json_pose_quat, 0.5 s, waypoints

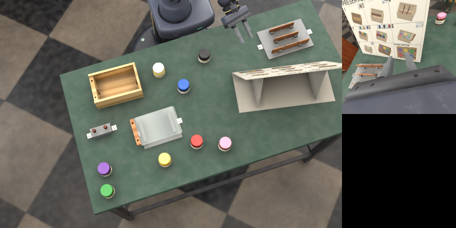R 400 211 171, 83 22 -51, 26 -97 1, 33. Base. Camera 1132 -274 1652, -33 6 -94, 30 95 -5
{"arm": {"position": [0.400, 0.211, 0.171], "rotation": [0.060, -0.863, -0.115, -0.489], "gripper": 0.033}, "base": [0.000, 0.000, 0.000]}

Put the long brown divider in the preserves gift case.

{"arm": {"position": [0.412, 0.307, 0.130], "rotation": [0.137, -0.841, -0.372, -0.367], "gripper": 0.026}}
